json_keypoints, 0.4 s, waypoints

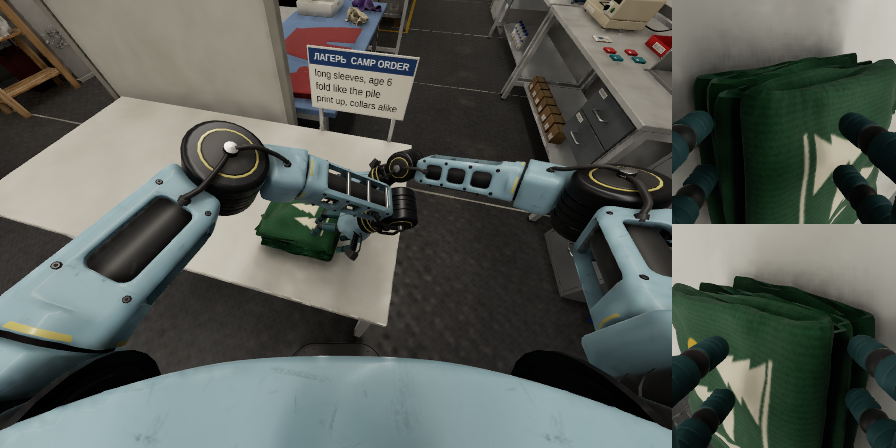R 540 -15 112, 17 64 -75, -20 -72 -66, 68, tips 19 -40 131, 19 45 131, -19 48 131, -19 -40 131. L 420 18 112, 17 64 -75, 19 72 67, 73, tips 18 40 131, 19 -49 131, -19 -50 131, -19 40 131. Base. Head 0 57. Camera 125 -2 628, 54 0 -84, 0 -100 0
{"right": {"points": [519.3, -92.2, 202.2, 548.8, 16.5, 141.7, 531.5, -47.5, 83.1], "thumb": [18.6, -39.7, 131.1], "index": [18.6, 44.9, 130.6], "middle": [-18.6, 47.5, 130.5], "ring": [-18.6, -39.7, 130.9]}, "left": {"points": [399.5, -59.0, 201.3, 429.0, 51.5, 142.5, 411.1, -15.2, 80.9], "thumb": [18.2, 39.6, 131.0], "index": [18.6, -49.2, 130.8], "middle": [-18.6, -50.1, 130.6], "ring": [-18.6, 39.7, 130.8]}, "base": [0.0, 0.0, 0.000], "head": [0.000, 1.000]}

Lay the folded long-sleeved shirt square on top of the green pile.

{"right": {"points": [518.6, -92.5, 203.2, 547.6, 14.0, 140.1, 531.2, -47.4, 85.0], "thumb": [18.5, -39.9, 131.1], "index": [18.6, 40.8, 130.6], "middle": [-18.6, 40.9, 130.6], "ring": [-18.6, -38.8, 130.9]}, "left": {"points": [398.8, -59.8, 201.7, 427.4, 47.3, 139.5, 411.1, -13.4, 84.0], "thumb": [18.2, 39.8, 131.0], "index": [18.6, -40.7, 130.8], "middle": [-18.6, -41.1, 130.6], "ring": [-18.6, 38.8, 130.8]}, "base": [0.1, 0.5, 0.001], "head": [-0.004, 1.000]}
